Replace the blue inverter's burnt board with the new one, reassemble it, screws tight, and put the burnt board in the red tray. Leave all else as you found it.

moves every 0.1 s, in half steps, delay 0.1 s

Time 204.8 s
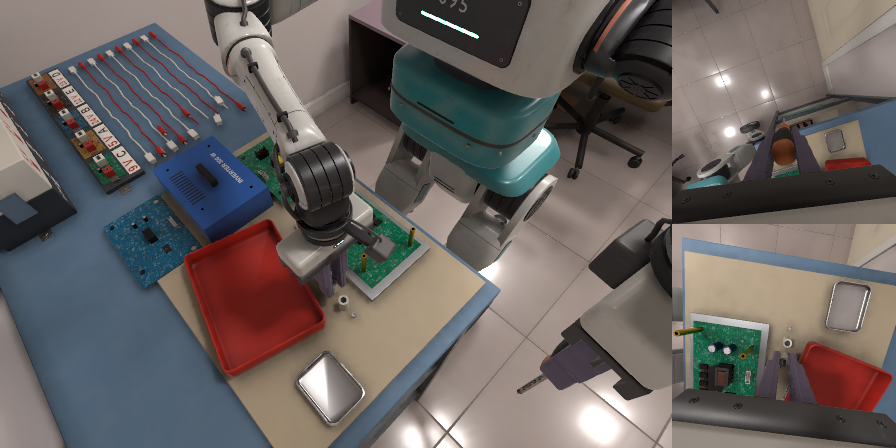C555 R492643314500600500425500434016e464566383 L549593269500600500414501448029e621539283

R502504499
R502510499
R501518502
R501520502
R500518500
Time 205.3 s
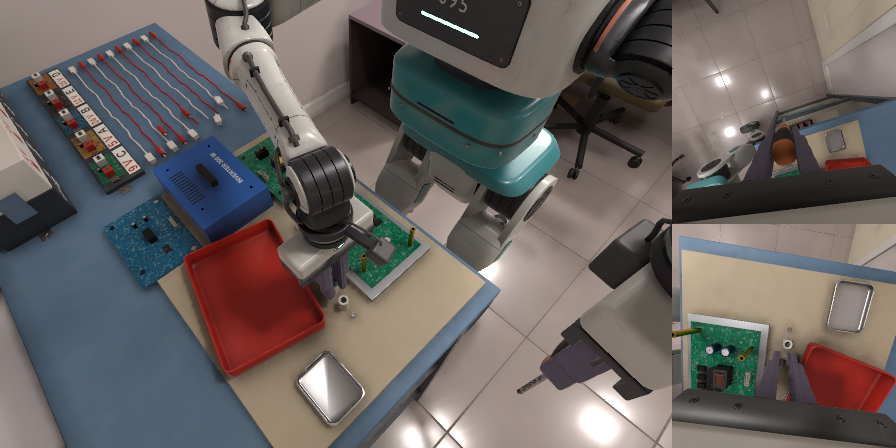C555 R492646314500600500425500434016e464568383 L549593269500600500414501448029e621539283

R499514498500500500514
hold
R500502500
hold
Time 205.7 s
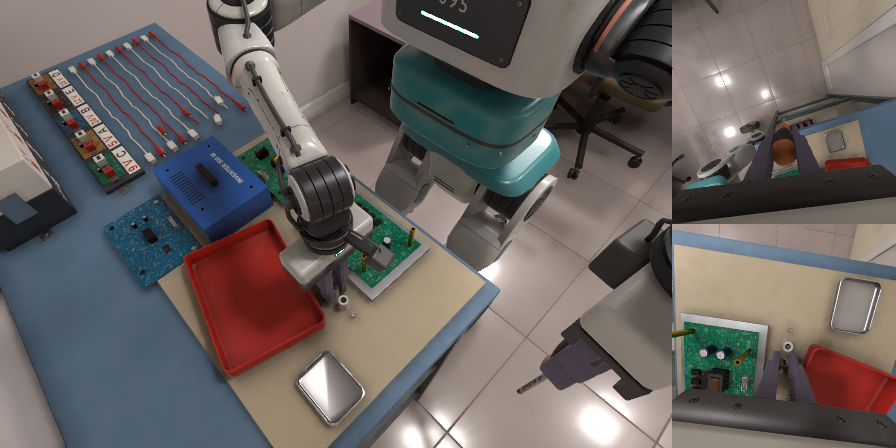C555 R492649314500600500425500434016e464569383 L549593269500600500414501448029e621539283

hold
hold
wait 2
R500488500
R500474500
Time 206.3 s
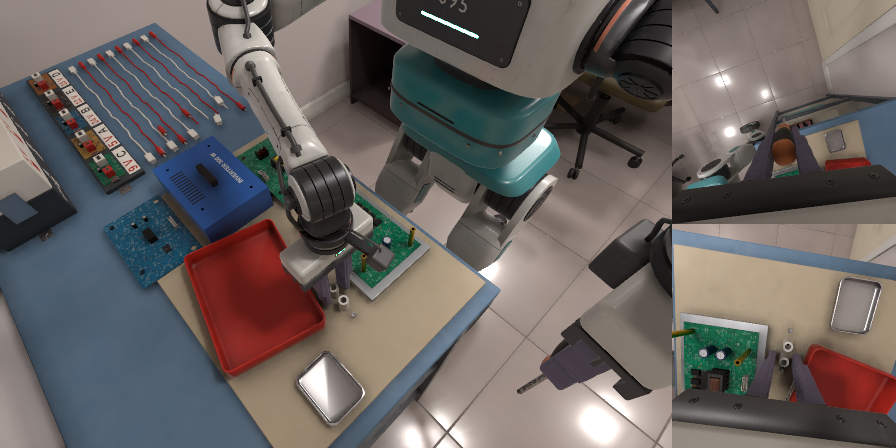C555 R492649314500600500425500434030e464569383 L549593269500600500414501448029e621539283

R500456500
R500444504
R493442525e482458519
R485448550e463460540
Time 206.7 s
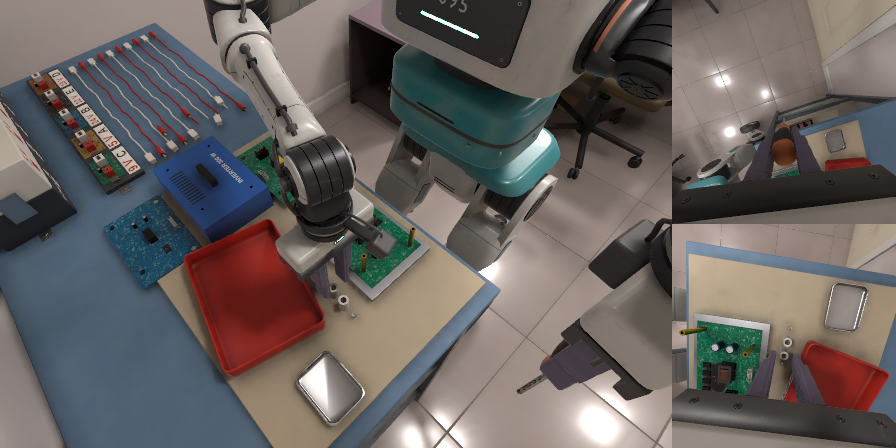C555 R492641314500600500425500434030e463565384 L549593269500600501414501448029e621539283

R480458574
R477468587
R473478594
R473488594
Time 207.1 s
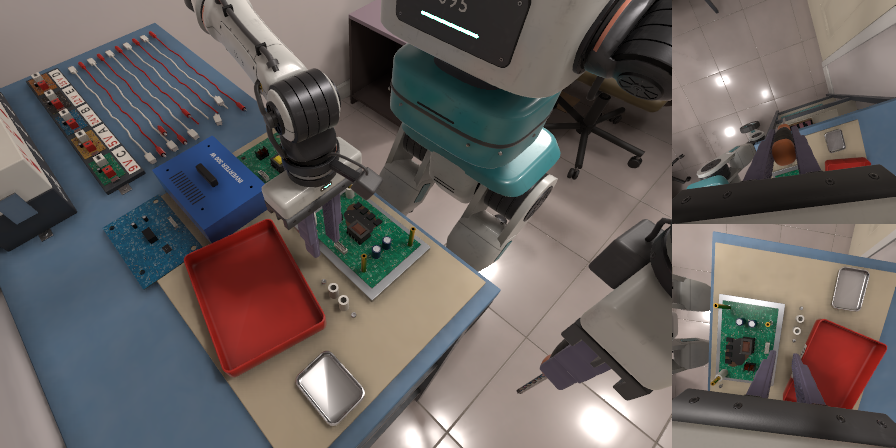C555 R488630330500600499425499434030e453558396 L549593269500600501414501448029e621539283

R479504581e464496568
R483516562e478498549
R491518534e489506524
R498514510
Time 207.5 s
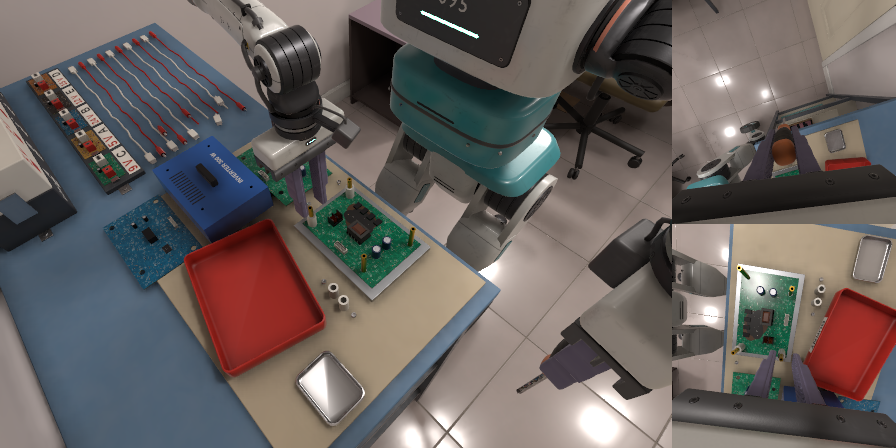C555 R483630347500600499425499434030e445557412 L549593269500600501414501448029e621539283

R500510500
hold
R500502500
hold
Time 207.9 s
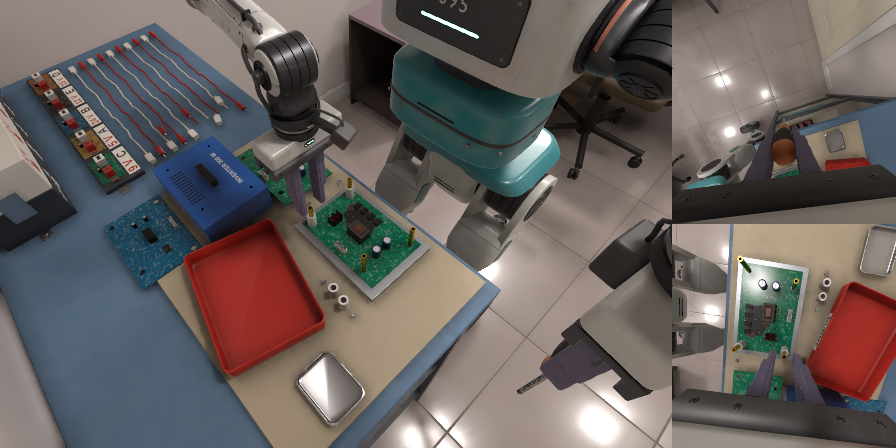C555 R483632349500600500425500434030e444558413 L549593269500600500414501448029e621539283

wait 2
R500508500
R498518501
R498530501
R500540500
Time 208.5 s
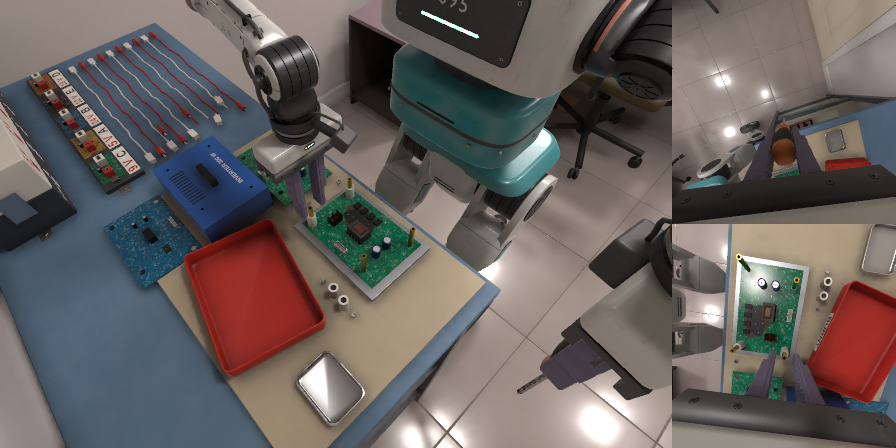C555 R483634349500600500425500434030e444559413 L549593269500600500414501448029e621539283

R500542500
R500536500
R500520500
hold
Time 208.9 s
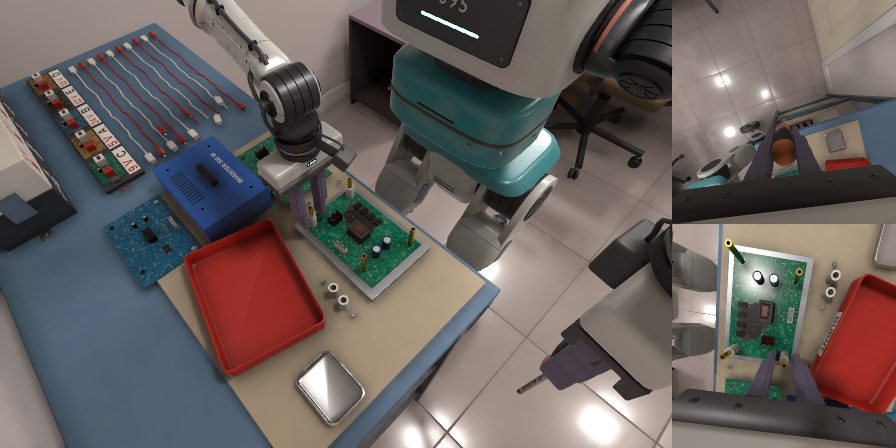C555 R483643349500600500425500434030e444564412 L549593269500600500414501448029e621539283

hold
R500500500500502500470
hold
hold
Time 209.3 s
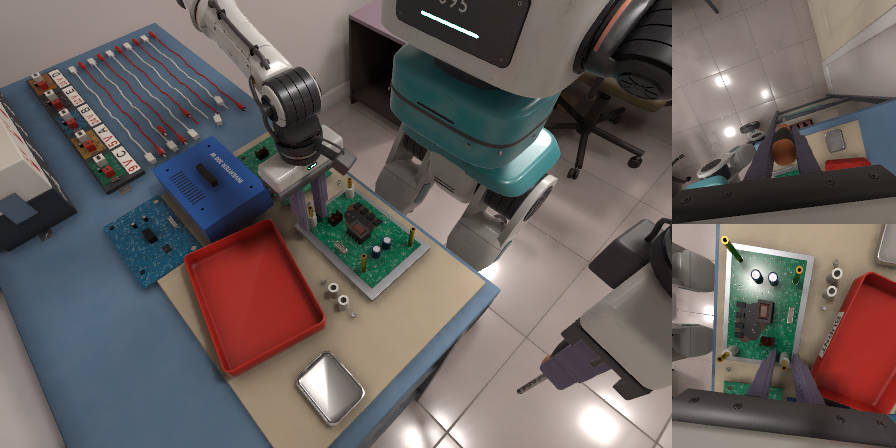C555 R483644349500600500425500434030e444565412 L549593269500600500414501448029e621539283

hold
hold
hold
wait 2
R500488500
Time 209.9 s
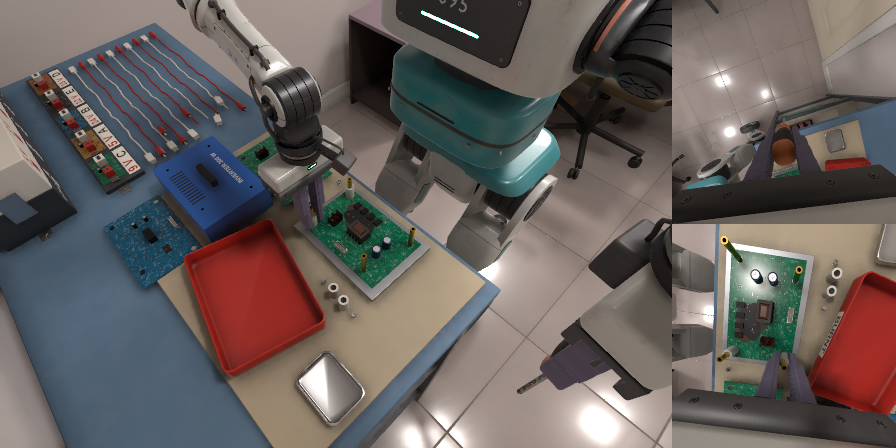C555 R483644349500600500425500434016e444565412 L549593269500600500414501448029e621539283

R500474500
R500458500
R500444500e502466504
R500436500
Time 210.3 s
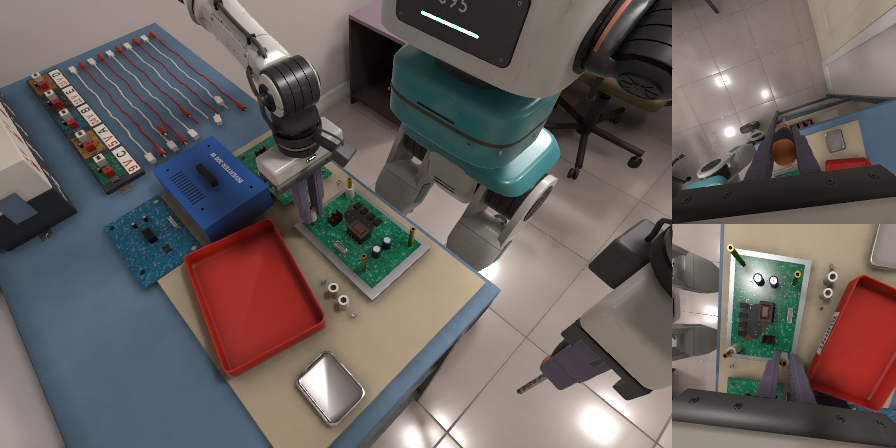C555 R483638349500600500424500434016e444562412 L549593269500600501414501448029e621539283

R496442502
R483472512
R469506524
R460542528
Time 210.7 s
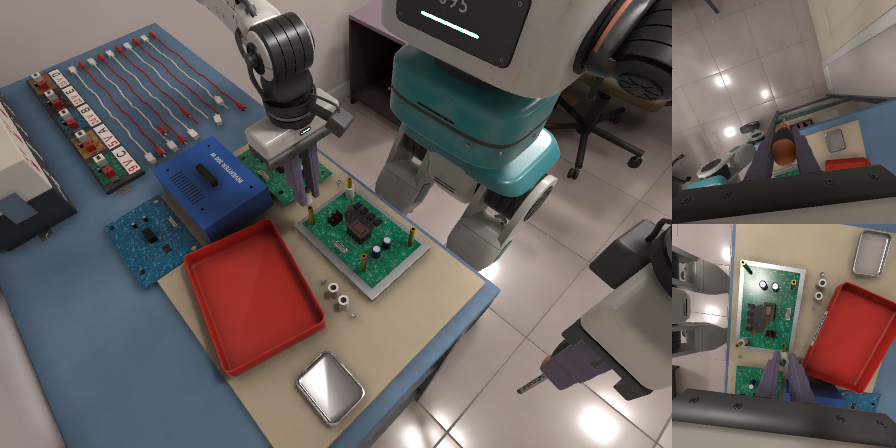C555 R481627350500600500425500434016e444556415 L549593269500600501414501448029e621539283

R464566527
R474568520
R485558511e496522511
R493540505501498502500
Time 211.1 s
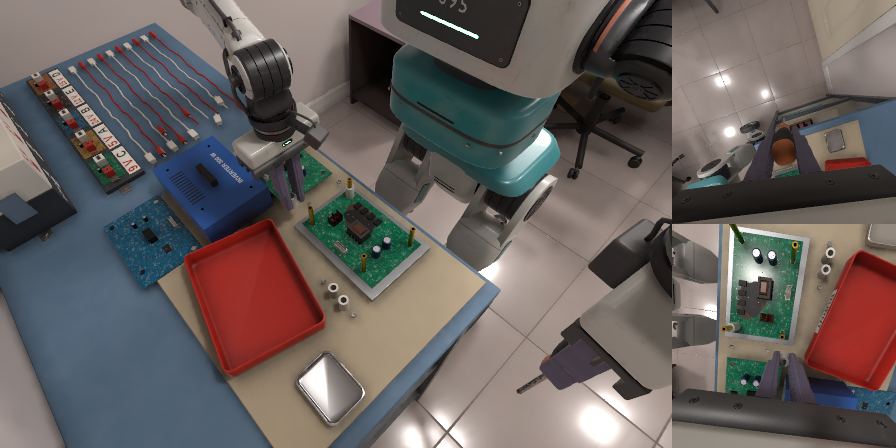C555 R474639355500600500424500434016e441563422 L548593269500600500414501448029e621539283

R496522502
R500510500
R500504500
R500502500
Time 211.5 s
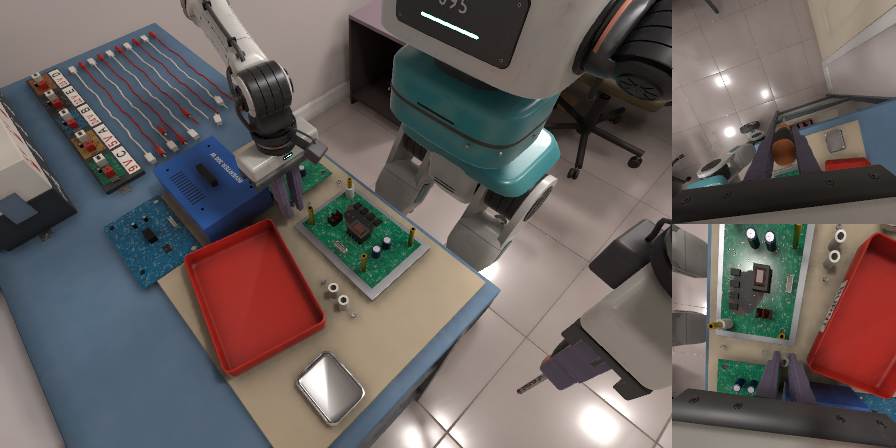C555 R473645356500600501425500434016e441565422 L549593269500600500414501448029e621539283

hold
hold
hold
R500504500
R500510500497500499500
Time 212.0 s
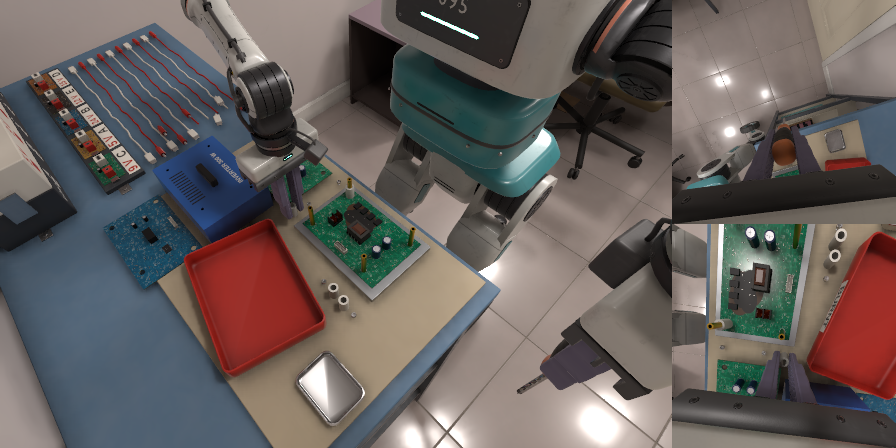C555 R473646356500600501425500434016e441565422 L549593269500600500414501448029e621539283

R500514500
R500514500500500500514
R500510500
hold
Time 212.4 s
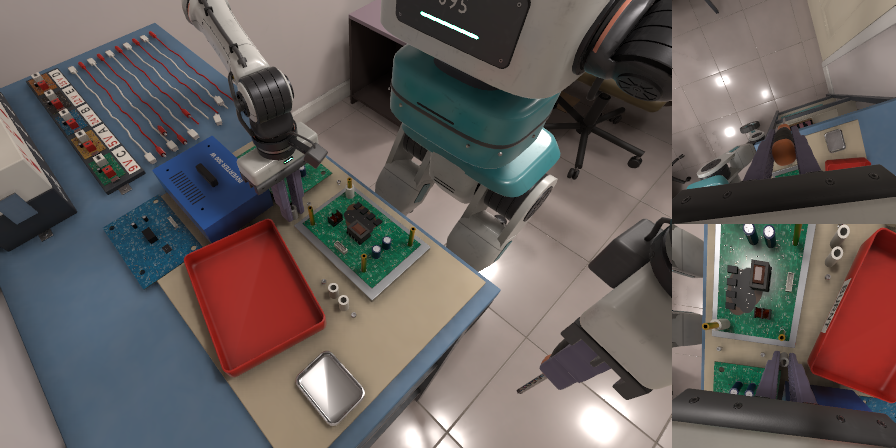C555 R473648356500600500425500434016e440567422 L549593269500600500414501448029e621539283

hold
hold
hold
R500490500
R500480500
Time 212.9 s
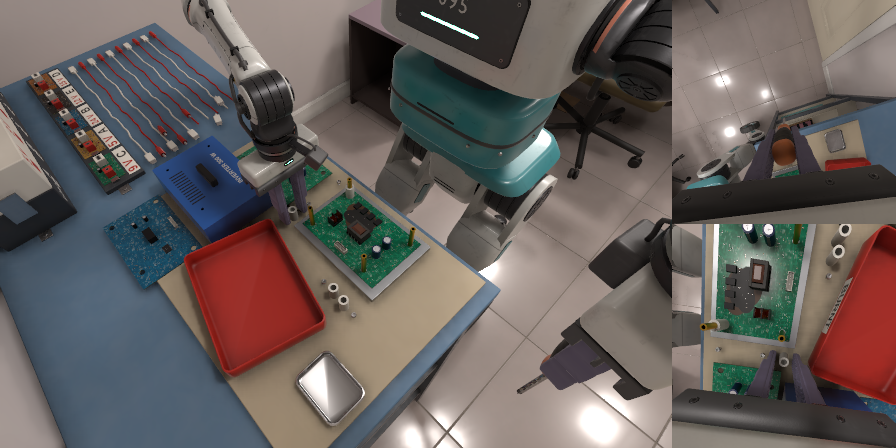C555 R473649356500600500425500434030e440567422 L549593269500600500414501448029e621539283

R500468500
R503458503
R518448505
R535444511
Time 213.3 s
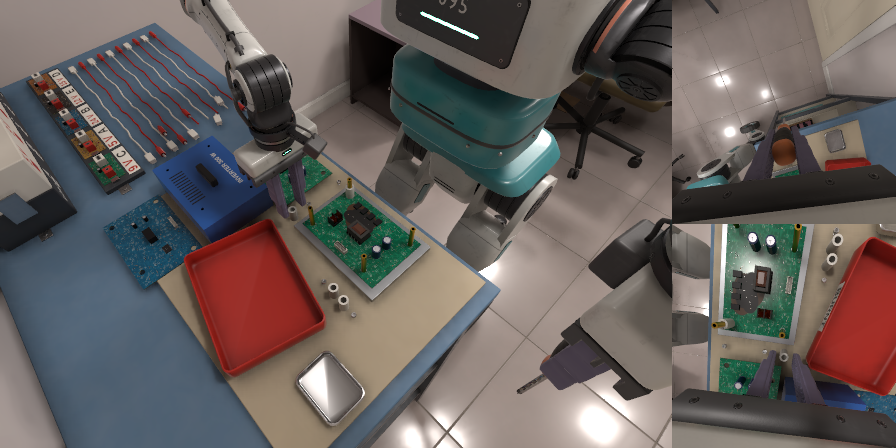C555 R473642356500600500425500434030e440564423 L549593269500600501414501448029e621539283

R556450517e505466491
R570460522
R580472524
R581482526
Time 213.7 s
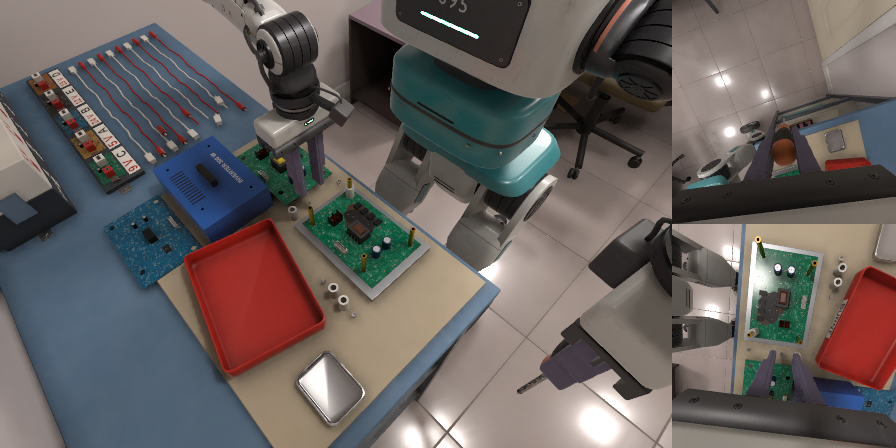C555 R482632359500600499425499434030e442557421 L549593269500600500414501448029e621539283

R569500522
R551514517
R527518508
R507514501
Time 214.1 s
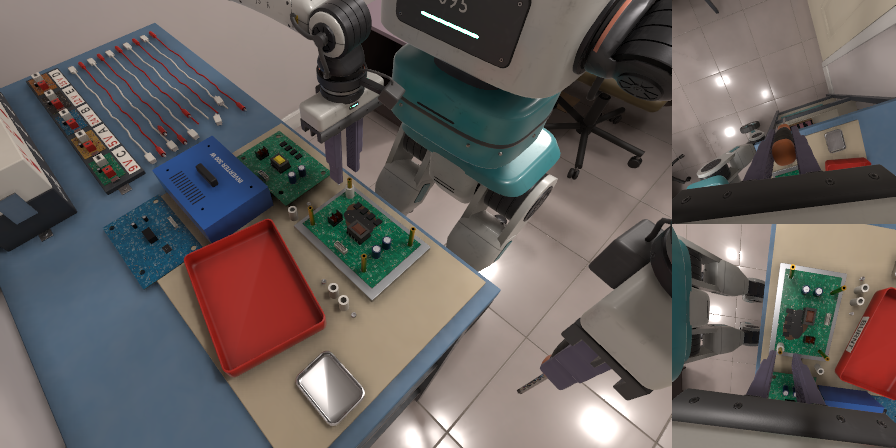C555 R498630364499600500425499434030e444556414 L549593269500600500414501448029e621539283

R500508500
R500504500
hold
hold
